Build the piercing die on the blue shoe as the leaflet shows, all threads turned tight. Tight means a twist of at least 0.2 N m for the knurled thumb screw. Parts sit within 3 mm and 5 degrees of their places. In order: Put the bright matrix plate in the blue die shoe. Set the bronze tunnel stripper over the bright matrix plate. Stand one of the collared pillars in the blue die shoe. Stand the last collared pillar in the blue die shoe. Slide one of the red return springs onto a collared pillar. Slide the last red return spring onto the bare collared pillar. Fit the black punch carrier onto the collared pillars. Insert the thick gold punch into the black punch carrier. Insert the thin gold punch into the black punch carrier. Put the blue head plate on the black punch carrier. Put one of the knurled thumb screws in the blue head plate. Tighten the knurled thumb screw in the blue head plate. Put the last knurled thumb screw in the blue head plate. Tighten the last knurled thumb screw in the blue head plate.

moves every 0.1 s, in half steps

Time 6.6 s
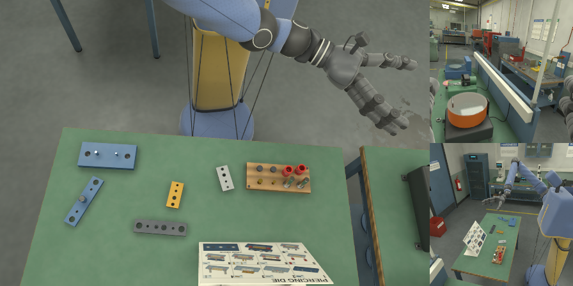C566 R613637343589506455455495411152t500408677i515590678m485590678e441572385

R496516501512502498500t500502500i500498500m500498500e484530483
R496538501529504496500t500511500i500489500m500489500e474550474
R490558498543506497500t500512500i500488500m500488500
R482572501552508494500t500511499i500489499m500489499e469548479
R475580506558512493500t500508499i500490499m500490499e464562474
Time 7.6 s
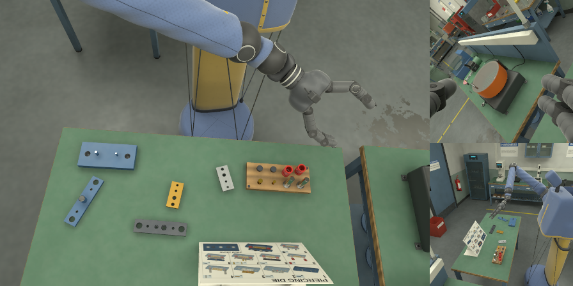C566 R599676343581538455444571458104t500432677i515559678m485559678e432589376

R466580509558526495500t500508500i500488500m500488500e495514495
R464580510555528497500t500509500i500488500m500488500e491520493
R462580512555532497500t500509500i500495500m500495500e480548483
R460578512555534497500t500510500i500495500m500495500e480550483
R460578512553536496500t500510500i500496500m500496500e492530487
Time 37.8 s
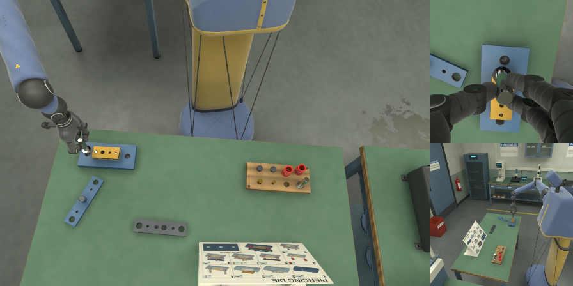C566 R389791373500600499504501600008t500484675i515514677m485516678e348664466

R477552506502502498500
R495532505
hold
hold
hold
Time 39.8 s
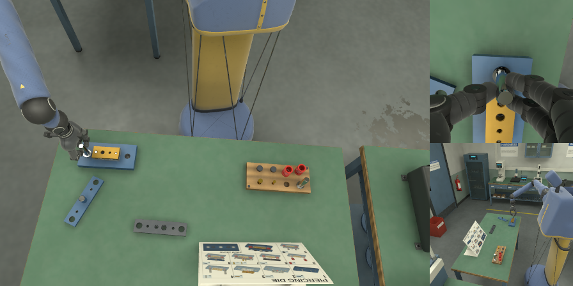C566 R387804373500600505505495600008t500484675i515514677m485516678e350663455

hold
Rt500513495i500491497m500487495
R502494502t500504499i500497499m500496499
R502492502t500499500i500501500m500501500
R502488502t500498500i500502500m500502500
R502466502t500497499i500503499m500503499
R504446503t500497499i500504499m500504499
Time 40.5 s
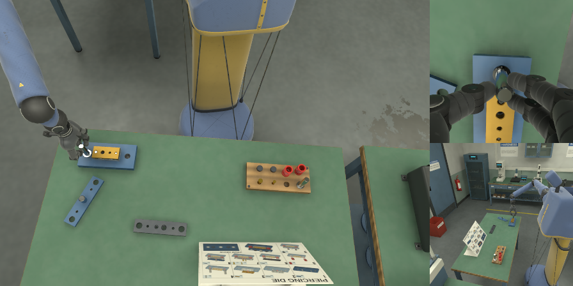C566 R387801373500600505505495600014t500481676i515517677m485519678e350663457

R516444503498500502500t500488500i500514500m500513499
R532452501495500503500t500489501i500513501m500511500
R565460496488500510500t500491501m500508501
R597466491479500517500t500496501
R619472491469498519500
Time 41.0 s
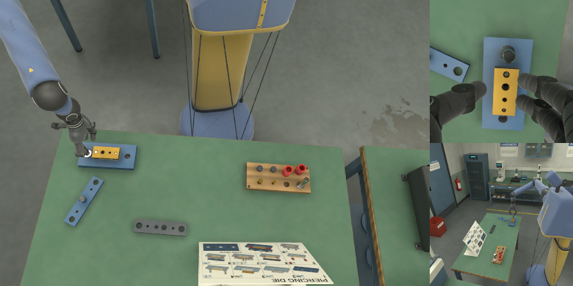C566 R400789372492600495505506600038t500469676i515530678m485530678e349662458

R629476490463498518500
R631480490464498512500
R631484490467498507500
R629486490476498498500
R629488488487498492500
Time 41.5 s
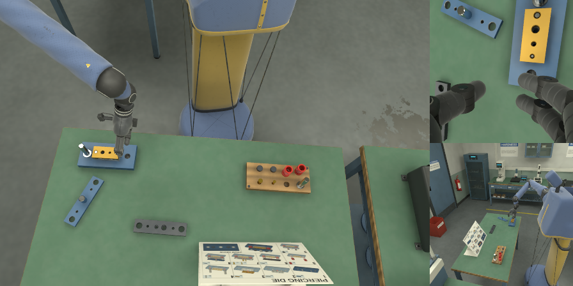C566 R435784367483592464502536593039t500469677i515530678m485530678e356662434

R628488486494498489500e547500394
R628488486496498487500e555494395
R628490486498498488500e561498398
R627490488500496486500e566500405
R629492488498496486500e569504412
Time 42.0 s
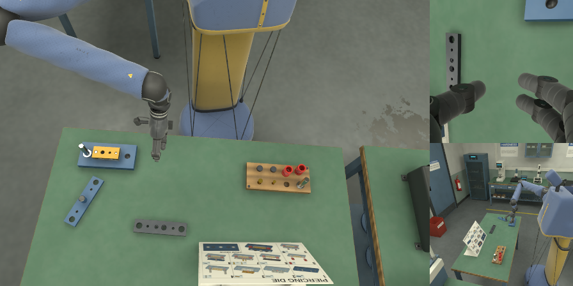C566 R471782363494592461504540592039t500469677i515530678m485530678e376661400

R626494488496496487500e572510416
R628492486496498487500e578508415
R628494486500498486500e580506428
R627494488500496486500e579506436
R627496488500496488500e581516438
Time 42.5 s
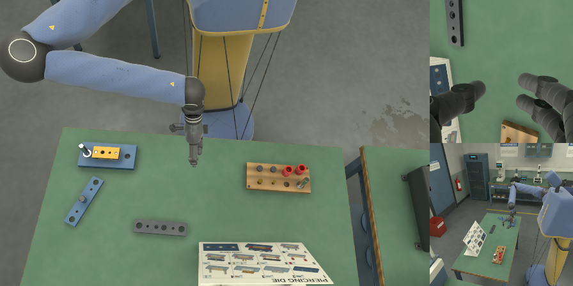C566 R507781358507591459507541591039t500469677i515530678m485530678e402662374

R628496486500498488500e584516442
R630496486500498488500e583516446
R627500488500496488500e582518456
R630500486500496488500e583520461
R626502486502498488500e580520466
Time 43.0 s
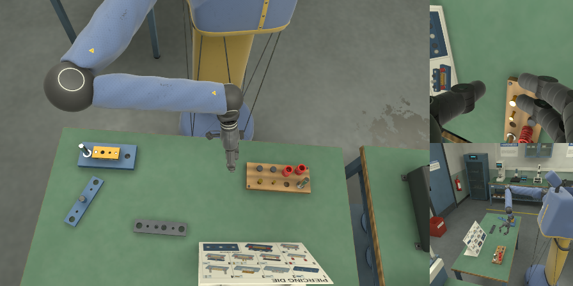C566 R542782353517590460509539592039t500469677i515530678m485530678e430666358

R628500486502498488500
R628502486502498490500
R628504486505498493500
R630506484514498500500e611512475
R626506482521498507500e623502477
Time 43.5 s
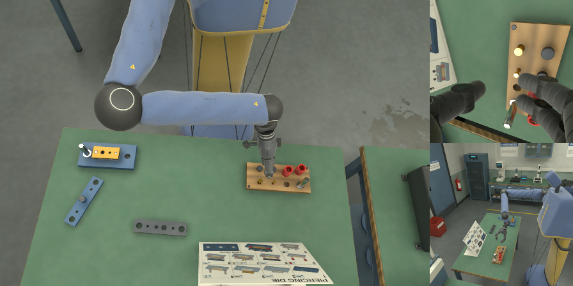C566 R578783349523591466510532594039t500469677i515530678m485530678e460670349

R620506483528498515500e628514484
R614508486531500519500e639520492
R605510486529500521500e646510499
R601512486525500520500
R591520490521500520500
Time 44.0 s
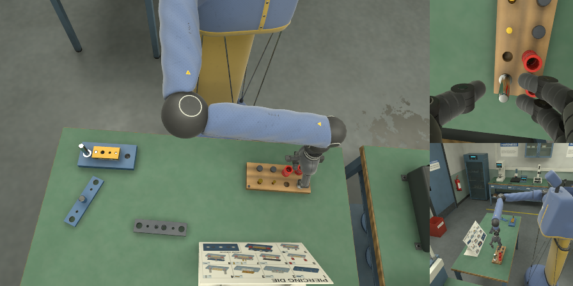C566 R609787344506600493506506600039t500469677i515530678m485530678e500673347

R566524494512500512500e607496515
R541524496505500505500e567482511
R518512499e534488505
hold
R498496502
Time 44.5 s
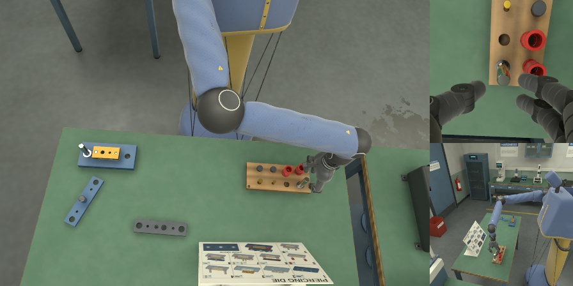C566 R619792343500600500506500600039t500469677i515530678m485530678e517670349

hold
hold
hold
hold
R501500504
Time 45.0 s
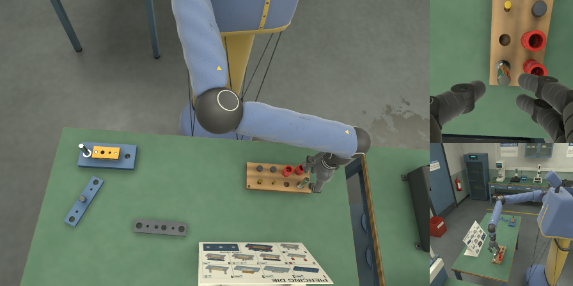C566 R619792343500600500505500600039t500469677i515530678m485530678e516670349

hold
hold
R502514502t500502500i500499500m500498500
R501532504t500510500i500491500m500490500
R501540504t500512500i500489500m500488500
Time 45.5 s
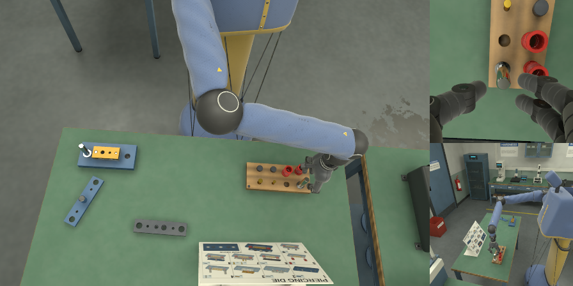C566 R618796343500600500506500600034t500471677i515528678m485528678e517673350

R502538502t500512500i500489500m500488500
R500536502t500505500i500490500m500494500
R500528502t500505500i500496500m500494500
R501516504t500499500i500496500
Rt500505498i500499499m500496498
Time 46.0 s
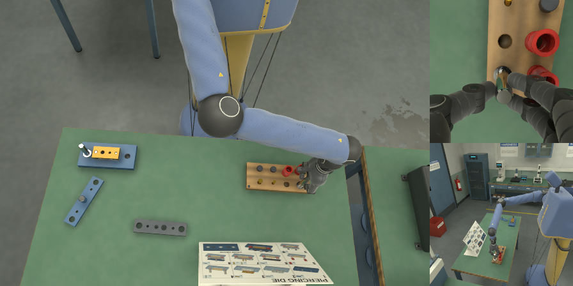C566 R618805343500600500505500600012t500481677i515517678m485516679e518679350

R502500502t500512495i500493497m500492496
Rt500514494i500493497m500492496
Ri500492497m500492497
Rm500491497
R501492504t500512495i500492497
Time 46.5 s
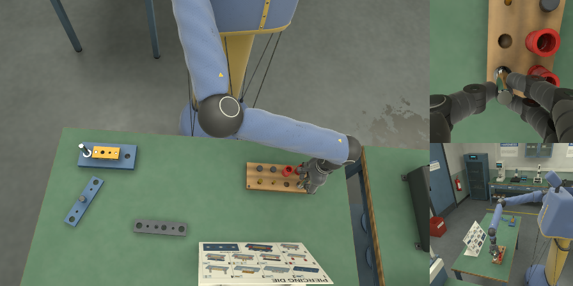C566 R618805343500600500506500600009t500483676i515515677m485515678e518679350

R501472504t500513495
R500450502i500491497m500489496
R485444504498500500500t500515494i500489496m500488495
R467448507494500497500t500516493i500488496m500486495e456458487
R437460512487500490500t500517492i500487495m500486494e414456482
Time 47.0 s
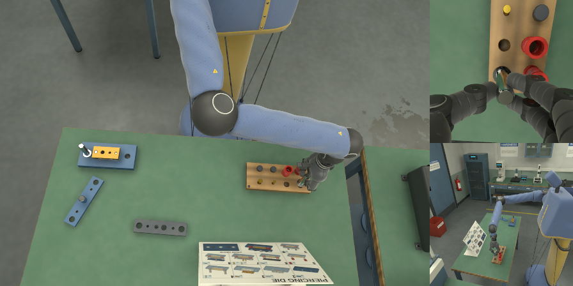C566 R615795344502600498506502600009t500484676i515516677m485516678e512671348

R414470519478500482500t500516493i500488495e375468482
R395478522473500479500m500487495e354486489
R389482523469500479500t500515493e345494496
R385482522467500479500i500489496e345500508
R381488526470500483500e350506517
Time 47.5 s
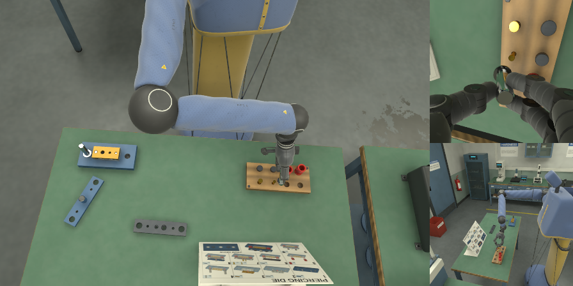C566 R587789348520594471509528596009t500484676i515515677m485515678e473666346

R374488527477500492500t500515494m500488495e361504522
R373488524486500500500e374496529
R375490523493502507500e390488527
R375492523496502510500e395484534
R375490521498502512500e395482536
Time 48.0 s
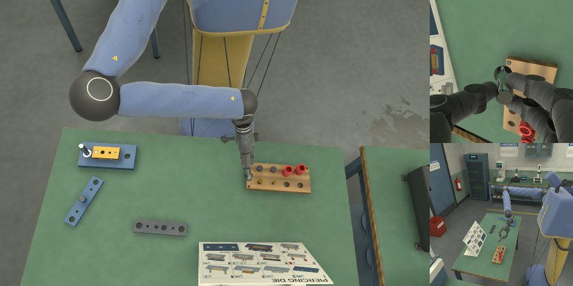C566 R551786354520589459509540591009t500484676i515515677m485515678e440664354

R375494521498502512500e394486542
R373494520498504512500t500514494i500490496e395484548
R371496522500504512500t500513494m500489496e394486554
R375496521500502514500e393490560
R373496522500502514500e389492572
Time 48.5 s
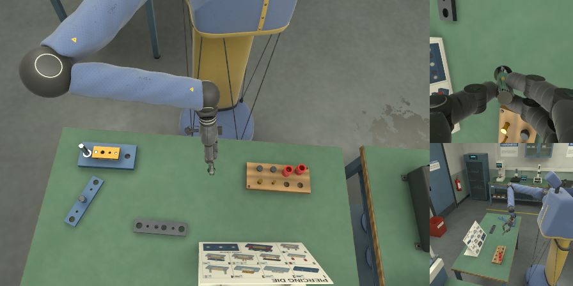C566 R515786360510590457507542590009t500484676i515515677m485515678e411660368

R377494521500504514500e395490574
R377502523500504514500e397494585
R376498519502504514500
R377502521506504515500
R377500521512502512500e395492613
